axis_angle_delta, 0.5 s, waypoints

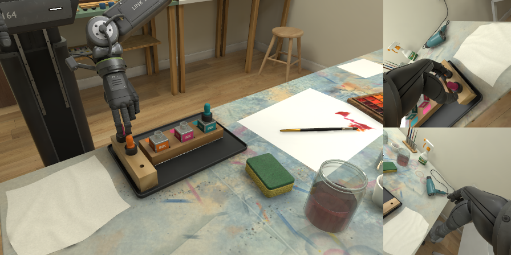R 570 -141 347, 0 0 -100, 100 0 0, 81, tips 13 -10 103, 18 89 104, 3 90 105, -11 90 102, -24 88 86. L 498 30 86, 0 1 -100, -97 22 0, 41, tips 13 -12 104, 20 -66 105, 5 -66 105, -8 -34 55, -18 -33 50. Base. Camera 1001 -169 442, -64 52 -57, 63 77 -1

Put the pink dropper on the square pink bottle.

right position: 0.0 0.0 0.0
left position: -0.1 0.1 -2.5; rotation: -0.81 -0.58 -0.04 0.4; gripper: 4.1; thumb: 0.0 0.0 0.0; index: 0.0 0.0 0.0; middle: 0.0 0.0 0.0; ring: 0.0 0.0 0.0; little: 0.0 0.0 0.0
